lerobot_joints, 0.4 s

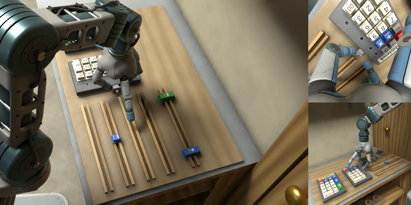R joints -9 -36 8 117 -9 50 36, 444 292 60, -2 12 -99, 97 26 1, 36, tips 0 -28 158, 124 0 138, 0 28 157, -124 0 139. Torso joints 529. Camera 406 -337 865, 14 56 -82, 99 -10 10
{"j1.pos": -8.7, "j2.pos": -35.7, "j3.pos": 8.0, "j4.pos": 117.3, "j5.pos": -8.8, "j6.pos": 50.4, "j7.pos": 36.4, "grip.pos": 23, "thumb_x.pos": 0.0, "thumb_y.pos": -27.5, "thumb_z.pos": 157.7, "index_x.pos": 123.6, "index_y.pos": 0.0, "index_z.pos": 138.3, "middle_x.pos": 0.0, "middle_y.pos": 27.6, "middle_z.pos": 157.4, "ring_x.pos": -123.6, "ring_y.pos": 0.0, "ring_z.pos": 138.5, "t1.pos": 528.8}

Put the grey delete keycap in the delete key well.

{"j1.pos": -8.7, "j2.pos": -35.7, "j3.pos": 8.8, "j4.pos": 117.6, "j5.pos": -8.6, "j6.pos": 49.4, "j7.pos": 36.0, "grip.pos": 23, "thumb_x.pos": 0.0, "thumb_y.pos": -27.5, "thumb_z.pos": 157.4, "index_x.pos": 123.3, "index_y.pos": 0.0, "index_z.pos": 138.7, "middle_x.pos": 0.0, "middle_y.pos": 27.7, "middle_z.pos": 157.4, "ring_x.pos": -123.6, "ring_y.pos": 0.0, "ring_z.pos": 137.5, "t1.pos": 528.8}
